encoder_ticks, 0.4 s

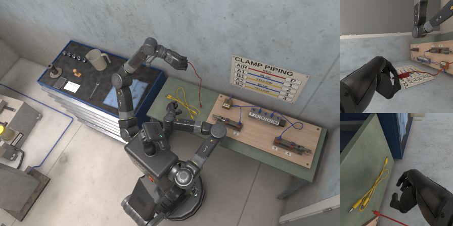R joints 94 0 -87 120 30 -88 20, 395 148 119, 78 -14 -62, 17 99 -1, 11, tips 17 29 107, 18 66 108, 6 44 75, -10 40 66, -21 39 60. L joints 146 32 -90 63 140 -75 -80, 489 100 535, 72 -26 -64, 34 94 0, 0, tips 17 -38 108, 19 -51 108, 7 -45 63, -10 -43 56, -22 -42 51. Torso joints 233. Base. Camera -91 -534 1594, 25 42 -87, 66 -73 -16
3123,2049,1056,3409,2393,1050,2277,11,17,29,107,18,66,108,6,44,75,-10,40,66,-21,39,60,3712,2415,1025,2765,3645,1192,1143,0,17,-38,108,19,-51,108,7,-45,63,-10,-43,56,-22,-42,51,233,0,0,2048

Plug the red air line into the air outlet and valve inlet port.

3123,2049,1056,3409,2393,1050,2277,11,17,28,107,18,66,108,6,44,75,-10,40,66,-21,39,59,3712,2415,1025,2765,3645,1192,1143,0,20,-50,101,21,-40,101,7,-45,62,-10,-43,55,-22,-42,51,233,0,0,2048
